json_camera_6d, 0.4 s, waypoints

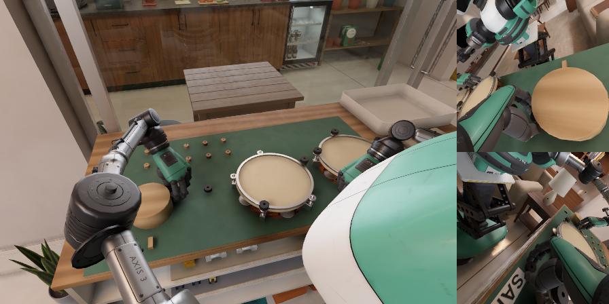R 344 140 675, 2 78 63, -89 30 -34, 18, tips 15 31 124, 24 62 126, 6 64 125, -10 40 63, -21 39 57. L -156 122 708, 1 78 62, -73 -42 54, 20, tips 15 -27 125, 24 -63 126, 6 -60 126, -10 -40 66, -22 -39 59. Base. Camera 569, -1 -77 -64
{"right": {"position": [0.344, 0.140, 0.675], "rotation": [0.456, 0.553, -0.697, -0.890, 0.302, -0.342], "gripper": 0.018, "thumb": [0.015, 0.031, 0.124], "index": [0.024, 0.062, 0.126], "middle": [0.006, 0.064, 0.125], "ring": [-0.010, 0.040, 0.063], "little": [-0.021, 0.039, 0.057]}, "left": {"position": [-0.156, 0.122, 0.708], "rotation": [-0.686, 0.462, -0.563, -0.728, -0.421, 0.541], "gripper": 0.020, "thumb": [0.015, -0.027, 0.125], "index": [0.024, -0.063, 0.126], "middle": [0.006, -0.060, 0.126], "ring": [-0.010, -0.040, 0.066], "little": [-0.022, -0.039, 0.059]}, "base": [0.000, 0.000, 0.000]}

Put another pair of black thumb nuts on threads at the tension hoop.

{"right": {"position": [0.343, 0.104, 0.645], "rotation": [0.455, 0.553, -0.697, -0.890, 0.302, -0.342], "gripper": 0.003, "thumb": [0.017, 0.044, 0.121], "index": [0.023, 0.054, 0.123], "middle": [0.006, 0.058, 0.123], "ring": [-0.010, 0.040, 0.059], "little": [-0.021, 0.039, 0.055]}, "left": {"position": [-0.156, 0.115, 0.702], "rotation": [-0.677, 0.466, -0.570, -0.736, -0.421, 0.529], "gripper": 0.003, "thumb": [0.016, -0.039, 0.121], "index": [0.023, -0.056, 0.123], "middle": [0.006, -0.056, 0.123], "ring": [-0.010, -0.040, 0.062], "little": [-0.020, -0.039, 0.055]}, "base": [0.000, 0.000, 0.000]}
